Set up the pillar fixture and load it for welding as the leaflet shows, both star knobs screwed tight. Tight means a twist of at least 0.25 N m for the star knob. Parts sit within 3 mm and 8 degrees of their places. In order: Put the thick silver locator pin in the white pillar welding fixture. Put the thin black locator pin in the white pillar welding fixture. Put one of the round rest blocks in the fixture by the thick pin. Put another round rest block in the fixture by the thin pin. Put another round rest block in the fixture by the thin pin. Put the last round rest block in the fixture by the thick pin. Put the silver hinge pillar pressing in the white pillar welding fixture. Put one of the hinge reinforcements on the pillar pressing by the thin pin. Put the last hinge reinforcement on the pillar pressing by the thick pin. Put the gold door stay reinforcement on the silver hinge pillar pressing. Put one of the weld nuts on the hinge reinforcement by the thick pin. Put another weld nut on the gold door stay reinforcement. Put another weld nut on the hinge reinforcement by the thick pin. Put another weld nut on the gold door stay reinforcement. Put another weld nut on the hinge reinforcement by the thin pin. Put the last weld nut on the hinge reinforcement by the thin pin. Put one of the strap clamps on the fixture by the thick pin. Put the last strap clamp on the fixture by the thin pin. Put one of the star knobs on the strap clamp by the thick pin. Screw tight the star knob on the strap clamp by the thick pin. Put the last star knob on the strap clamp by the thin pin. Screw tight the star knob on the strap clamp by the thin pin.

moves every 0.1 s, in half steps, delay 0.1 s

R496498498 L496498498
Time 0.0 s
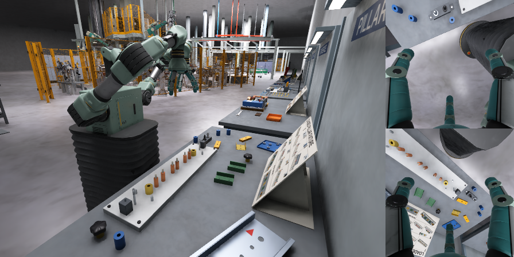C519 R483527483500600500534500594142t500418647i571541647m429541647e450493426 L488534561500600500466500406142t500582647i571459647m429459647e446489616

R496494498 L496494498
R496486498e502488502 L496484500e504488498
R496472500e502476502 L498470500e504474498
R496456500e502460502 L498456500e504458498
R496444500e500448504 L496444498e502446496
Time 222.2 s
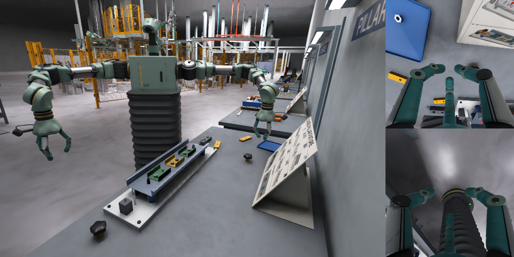C519 R355586428500600500470500595069t500458647i537521647m463521646e322510489 L606589493499600500510500400022t500519647i517491647m484490647e586505556

L649514588500514500500
L642530586500514498500
L623554574500512498500
L596568558
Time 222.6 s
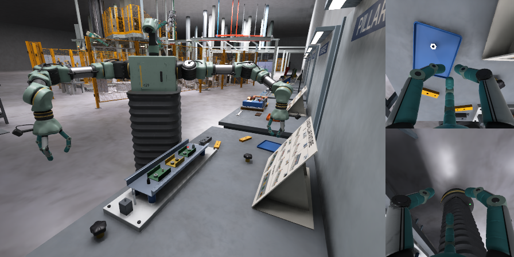C519 R355585428500600500470500595069t500458647i537521647m463521646e322510489 L627593506499600500503500400022t500519647i517491647m484490647e586506556

L561568537498506498500
L532556521
L511536511
L502522506
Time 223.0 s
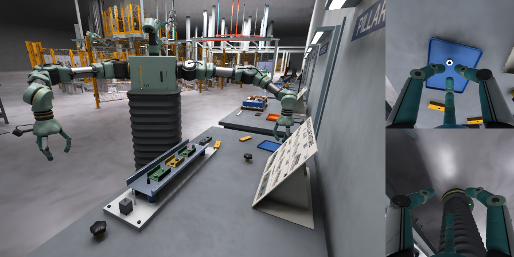C519 R355586428500600500470500595069t500458647i537521647m463521646e322510489 L635604510499600499501499400022t500519647i517491647m484490647e586513549

hold
L498502502
hold
hold
hold
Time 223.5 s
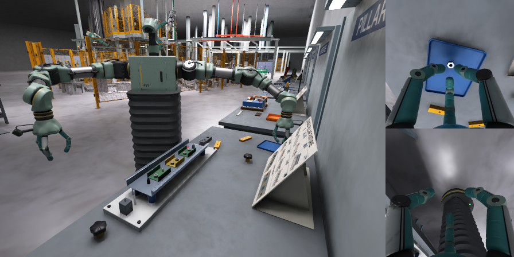C519 R355586428500600500470500595069t500458647i537521647m463521646e322510489 L635606510500600499501499400022t500519647i517491647m484490647e586514549

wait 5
L494496500
hold
hold
hold
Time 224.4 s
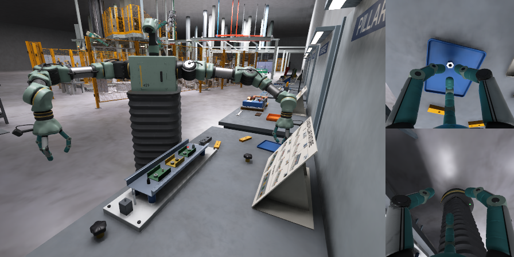C519 R355586428500600500470500595069t500458647i537521647m463521646e322510489 L635606510500600499501499400022t500519647i517491647m484490647e586513549

hold
L494514502502492500500
L492532501502486500500
L492540499502486500500
L494536500
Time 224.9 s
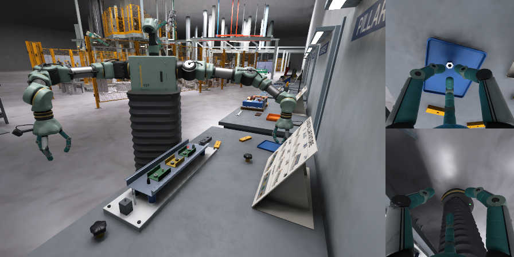C519 R355586428500600500470500595069t500458647i537521647m463521646e322510489 L634610510500600500506500400022t500519647i517491647m484490647e585516547

L498528502500496498500
L496526502
L498516504
hold
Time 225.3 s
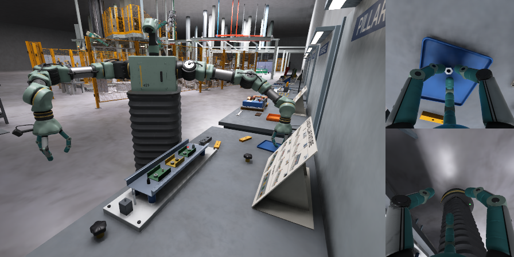C519 R355586428500600500470500595069t500458647i537521647m463521646e322510489 L634615510500600500508500400022t500519647i517491647m484490647e585519545

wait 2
Li500499500
hold
Lt500495500i496502500m504502500
hold
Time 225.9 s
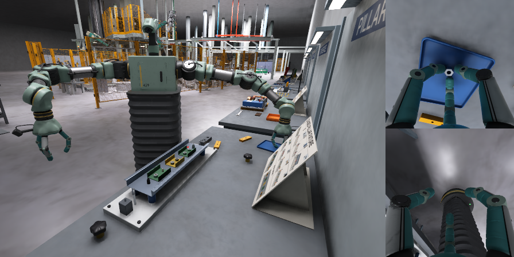C519 R355586428500600500470500595069t500458647i537521647m463521646e322510489 L634615510500600500508500400021t500518647i516491647m484491647e584519545

Lt500495500i496503500m504502500
Lt500495500i496503500m504503500
Lt500498499i498501499m502501499
Lt500495497i493504496m507504496
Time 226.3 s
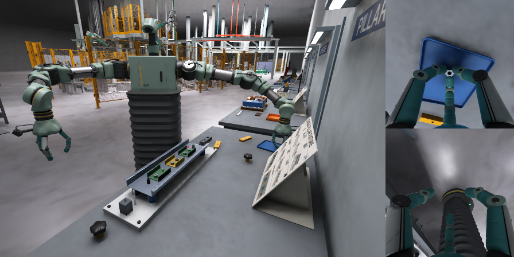C519 R355586428500600500470500595069t500458647i537521647m463521646e322510489 L634614510500600500508500400014t500514647i513492647m487492647e585519545

Lt500491495i488507493m512507493
Lt500489495i486508492m513508492
Lt500490495
Li487507493
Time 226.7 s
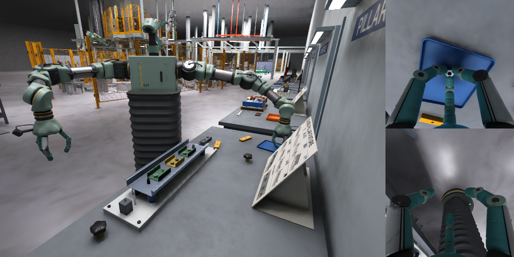C519 R355586428500600500470500595069t500458647i537521647m463521646e322510489 L634615510500600500508500400011t500513646i512493646m488493646e584519545

L496496502
L496476502
L494450500
L484410495500502500500
L467384485
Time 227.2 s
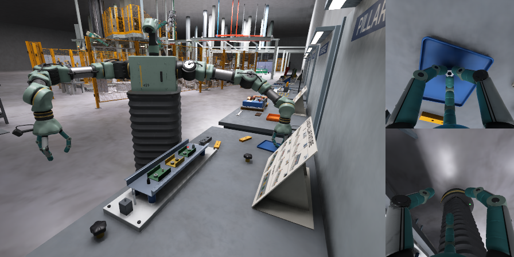C519 R355586428500600500470500595069t500458647i537521647m463521646e322510489 L634611510500600500508500400011t500513646i512493646m488493646e585515548

L432378469500506500500
L402392450500510500500
L373422436500514500500
L359450427500514502500
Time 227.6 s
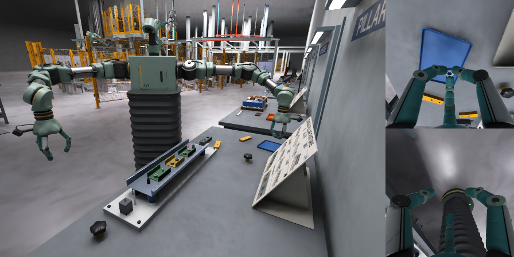C519 R355585428500600500470500595069t500458647i537521647m463521646e322510489 L620591502501600500503500400011t500513646i512493646m488493646e586504558

L350474422500516502500
L348488422500516502500
L346496421500516500500
L346496421500516500500
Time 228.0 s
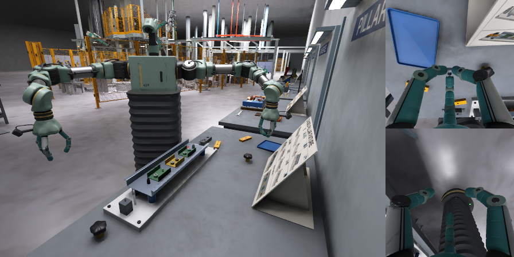C519 R355586428500600500470500595069t500458647i537521647m463521646e322510489 L599588490500600500495500400011t500513646i512493646m488493646e586505555

L346496421500516500500
L346496421500516502500e491544413
L346496421500514502500e484542402
L346496421500514502500e475540388
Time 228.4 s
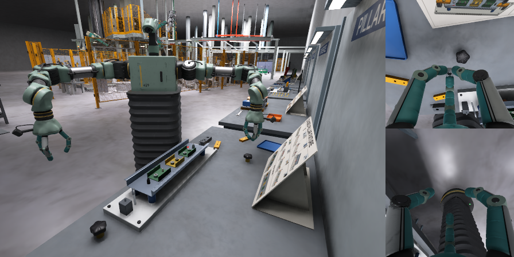C519 R355586428500600500470500595069t500458647i537521647m463521646e322510489 L574589477500600501486501401011t500513646i512493646m488493646e585512542

L346496421500516500500
L346498421500516500500
L346498421498516500500i488508492m513506493
L346496421498516500500
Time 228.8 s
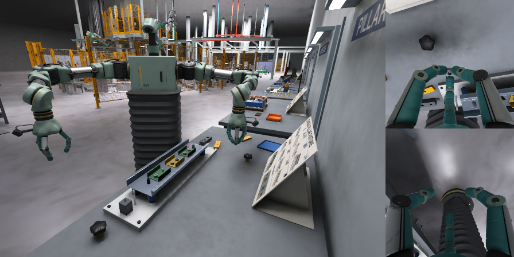C519 R355586428500600500470500595069t500458647i537521647m463521646e322510489 L549588463500600501478501402011t500513646i512493646m488493646e579519523

L348496422498516500500
L348496422500516500500
L348496422500516502500
L348496422500516502500
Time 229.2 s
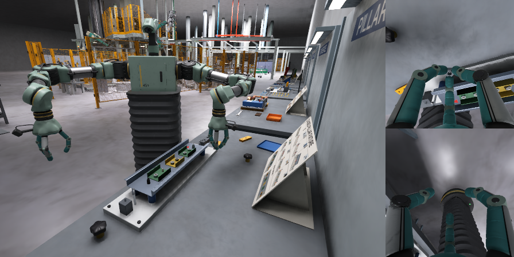C519 R355586428500600500470500595069t500458647i537521647m463521646e322510489 L524588450500600500469500405011t500513646i512493646m488493646e566524502

L348496422500516500500
L348496422498516500500
L348500424498516500500
L350502424498514500500
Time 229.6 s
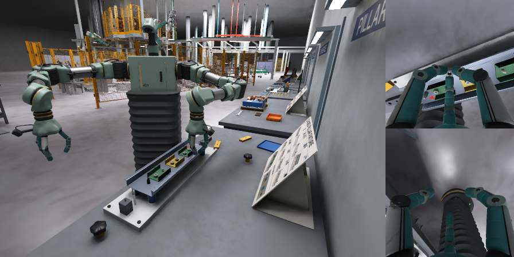C519 R355586428500600500470500595069t500458647i537521647m463521646e322510489 L499588436500600501460501408011t500513646i512493646m488493646e547525483

L361506431498514500500
L379510438498512500500
L409514455498510500500i487507493m512508493
L438516471
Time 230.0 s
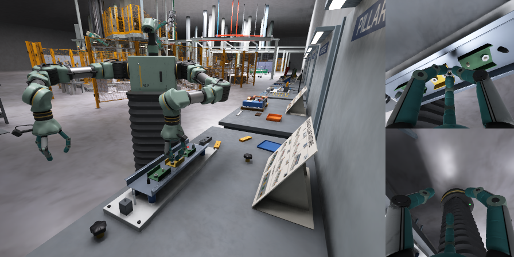C519 R354586428500600500470500595069t500458647i537521647m463521646e322510489 L476590424501600500453501411011t500513646i512493646m488493646e525526472

L467516485500504502500
L486514495
hold
L500502500498500500500
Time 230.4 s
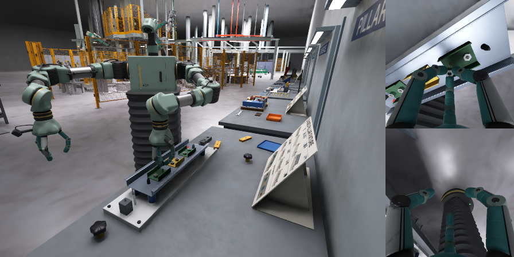C519 R354586428500600500470500595069t500458647i537521647m463521646e322510489 L470593421500600501451501413011t500513646i512493646m488493646e520527471

hold
L500498502
hold
hold
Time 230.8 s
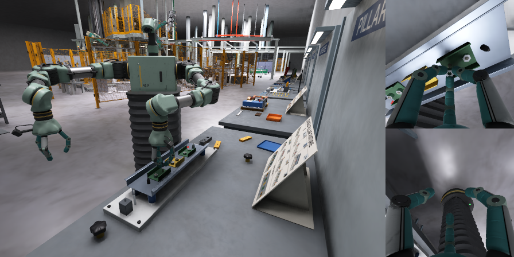C519 R354586428500600500470500595069t500458647i537521647m463521646e322510489 L469593421500600500451500413011t500513646i512493646m488493646e520527471

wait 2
L504498504
L506498504
hold
L506498504
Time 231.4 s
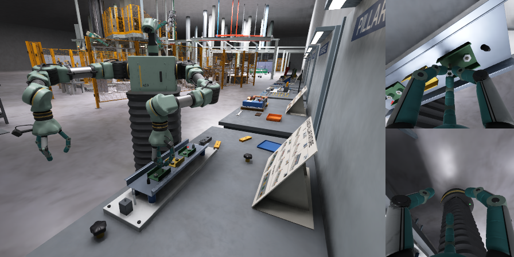C519 R354586428500600500470500595069t500458647i537521647m463521646e322510489 L470593421500600500452500413011t500513646i512493646m488493646e520527471

hold
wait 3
L502500502
L502504502
L502510500502500500500
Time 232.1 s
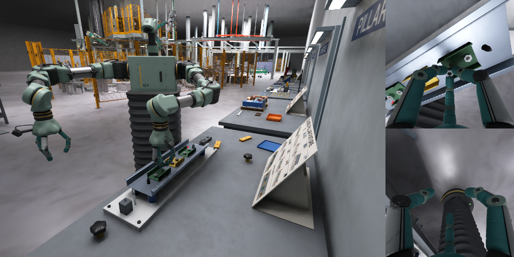C519 R354586428500600500470500595069t500458647i537521647m463521646e322510489 L470594421500600500452500413011t500513646i512493646m488493646e520528471

L502512502
L502512502
L502510502
L502510502
